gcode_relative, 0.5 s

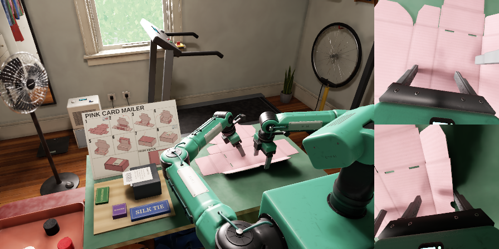R 568 -123 38, 4 0 -100, -100 -3 -4, 82. L 705 -74 18, 0 -44 -90, -100 -1 0, 96. Base. Camera -248 456 844, 81 -23 -54, -28 -96 -2

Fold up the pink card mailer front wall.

T1 G91 G1 X34.2 Y-27.7 Z29.1 A8.7 B0.0 C0.5 S80.1
T2 G91 G1 X0.5 Y0.0 Z-0.4 A0.0 B0.0 C0.0 S96.0
M100 (base) 0.1 0.1 0.0
